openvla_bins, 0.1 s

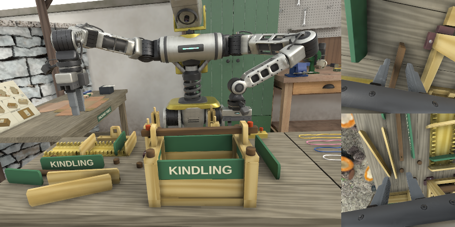R -293 -13 700, 7 95 30, 0 -30 96, 35. L 270 93 912, 7 95 30, -99 2 17, 35. Base. Camera 433, -7 -95 -30

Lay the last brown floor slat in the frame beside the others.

128 128 128 128 128 128 81 128 131 129 128 128 128 80 128 128 128
